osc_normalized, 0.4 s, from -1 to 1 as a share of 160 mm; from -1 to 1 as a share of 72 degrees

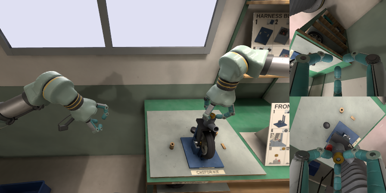R 496 -251 239, 3 0 -100, -98 -18 -3, 30, tips 0 -23 132, 20 11 133, -20 11 133. L 465 220 203, 27 -28 -92, 21 95 -23, 28, tips 0 22 133, 19 -11 133, -19 -11 132. Base. Camera 113 6 614, 80 5 -60, 6 -100 0

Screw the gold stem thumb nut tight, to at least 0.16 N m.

[0.000, 0.000, 0.003, -0.017, 0.007, 0.637, 0.58, 0.000, 0.000, 0.000, 0.000, 0.000, 0.000, 0.000, 0.000, 0.000, 0.000, 0.000, 0.000, 0.000, 0.000, 0.000, 0.60, 0.000, 0.000, 0.000, 0.000, 0.000, 0.000, 0.000, 0.000, 0.000, 0.000, 0.000, 0.000]
